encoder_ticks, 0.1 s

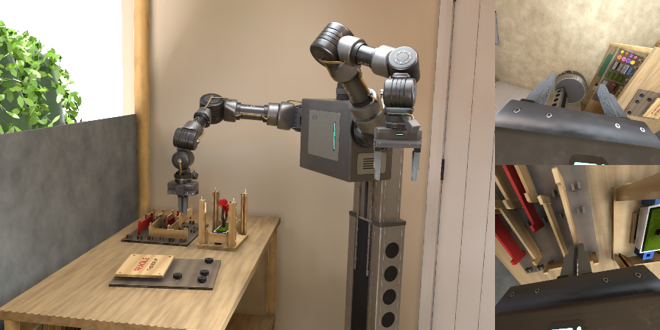R joints 98 30 -123 87 -62 9 -88, 571 -289 104, 0 0 -100, -82 57 0, 5. L joints 134 12 86 112 65 37 19, 280 610 383, -1 0 -100, 89 -46 -1, 80. Torso joints 776. Base. Camera 1182 1769 618, -39 -91 -15, -92 39 2
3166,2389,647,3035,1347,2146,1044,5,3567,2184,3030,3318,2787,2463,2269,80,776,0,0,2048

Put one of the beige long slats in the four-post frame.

3215,2406,678,3082,1295,2165,1135,0,3567,2184,3030,3318,2787,2463,2269,80,776,0,0,2048
